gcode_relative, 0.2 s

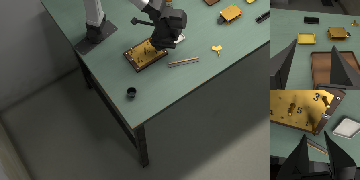R 307 -158 55, 19 11 -98, -45 89 1, 38. L 275 341 114, 89 -30 -34, -33 -94 -3, 75. Camera 926 -737 1352, -37 26 -89, 67 74 -7

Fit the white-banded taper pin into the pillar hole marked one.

T1 G91 G1 X0.8 Y0.7 Z10.7 A0.7 B-1.1 C-0.1 S37.8
